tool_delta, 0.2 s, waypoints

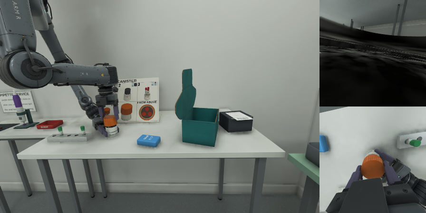R -269 235 724, 1 100 0, -100 1 6, 62. L -272 310 726, 68 34 -65, 69 0 72, 55. Base. Camera 330, -2 25 97, 100 6 0

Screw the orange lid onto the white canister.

R501500513500500500494 L500500500500500500494 B500500500
